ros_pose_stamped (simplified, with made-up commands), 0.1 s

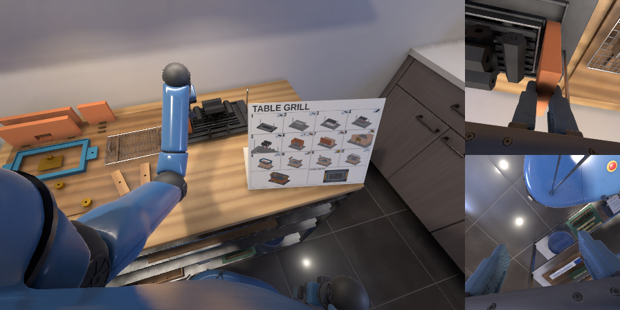R 175 -214 780, 0 0 -100, 0 100 0, 94. L 666 349 987, 40 23 -89, -51 86 0, 19. Base. Camera 102 17 1529, 57 14 -81, 24 -97 0
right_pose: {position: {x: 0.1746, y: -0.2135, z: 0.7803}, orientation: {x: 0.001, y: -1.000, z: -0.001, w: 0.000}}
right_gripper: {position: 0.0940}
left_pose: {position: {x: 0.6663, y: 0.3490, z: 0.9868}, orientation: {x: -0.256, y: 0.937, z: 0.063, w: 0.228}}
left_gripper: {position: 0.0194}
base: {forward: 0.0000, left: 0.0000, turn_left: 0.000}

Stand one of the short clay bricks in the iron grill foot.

right_pose: {position: {x: 0.1744, y: -0.2136, z: 0.7803}, orientation: {x: 0.001, y: -1.000, z: -0.001, w: 0.000}}
left_pose: {position: {x: 0.6666, y: 0.3491, z: 0.9826}, orientation: {x: -0.256, y: 0.937, z: 0.063, w: 0.229}}
left_gripper: {position: 0.0096}
